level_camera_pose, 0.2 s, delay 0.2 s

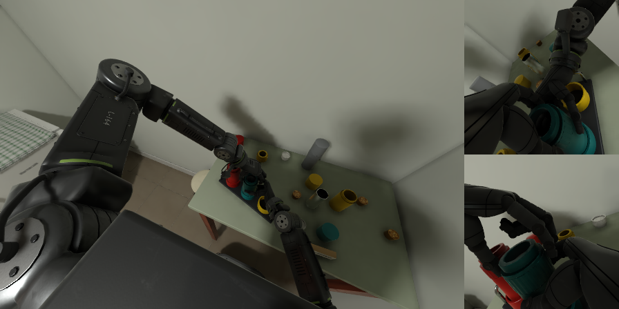R 76 587 304, -84 35 42, 45 0 89, 51, tips 13 6 105, 20 69 105, 5 70 105, -9 36 47, -18 35 43. L 75 547 303, 0 100 0, -100 0 10, 62, tips 12 -2 105, 20 -77 105, 5 -76 105, -8 -34 56, -18 -33 50. Base. Head 23 52. Camera 678, 0 78 62, 100 0 0
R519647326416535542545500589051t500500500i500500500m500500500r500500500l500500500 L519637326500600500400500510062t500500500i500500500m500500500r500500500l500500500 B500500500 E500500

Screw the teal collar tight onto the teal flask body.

R519647326416535542545500589036t502532494i498484497m500486497 L518637326500600500401500510052t500494500i500505500m500505500
